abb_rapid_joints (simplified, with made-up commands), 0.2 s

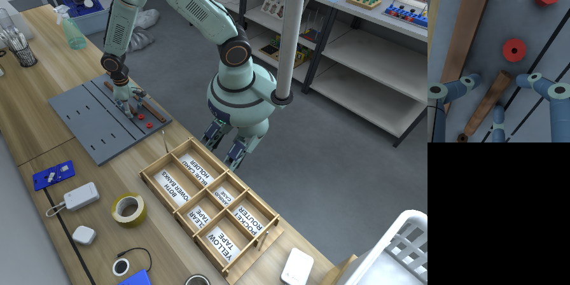R joints 32 27 117 12 28 -40, 338 -232 34, 0 0 -100, 100 -4 0, 56, tips 0 -36 147, 31 18 146, -31 18 146. Torso joints 199. Base. Camera 604 620 810, -41 -47 -78, -75 66 0
MoveAbsJ [32.0,26.8,117.0,12.1,28.0,-39.8], v10, fine, tool0;
g_MoveTo 55.5;
Set_thumb [0.0,-35.8,146.7];
Set_index [30.7,18.1,146.3];
Set_middle [-31.1,17.9,146.3];
Set_torso [198.7];
Set_base [0.0,0.0,0.0];

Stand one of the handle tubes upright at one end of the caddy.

MoveAbsJ [32.1,27.0,117.0,12.2,27.7,-40.0], v10, fine, tool0;
g_MoveTo 55.8;
Set_thumb [0.0,-35.6,145.9];
Set_index [31.0,18.4,146.3];
Set_middle [-31.4,18.0,146.4];
